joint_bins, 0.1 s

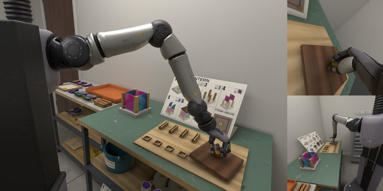R joints 164 67 -88 88 -5 11 29, 12 -674 54, 0 0 -100, -31 -95 0, 13, tips 11 29 105, 19 52 106, 2 56 108, -9 34 56. Torso joints 827. Base. Camera -489 -350 438, 95 -6 -31, -5 -100 4

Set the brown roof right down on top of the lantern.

129 128 127 128 128 128 128 0 128 128 128 128 128 128 128 128 128 128 128 128 128 128 128 128
